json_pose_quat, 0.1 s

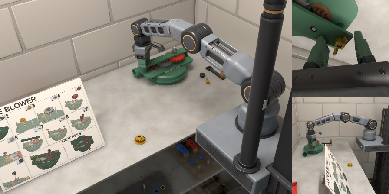R 684 120 130, 0 -1 -100, -65 76 -1, 50. Base. Camera -552 787 1015, 69 -37 -62, -52 -85 -7
{"arm": {"position": [0.684, 0.120, 0.130], "rotation": [0.000, -0.347, 0.938, -0.004], "gripper": 0.050}, "base": [0.000, 0.000, 0.000]}

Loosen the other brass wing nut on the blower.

{"arm": {"gripper": 0.010}}
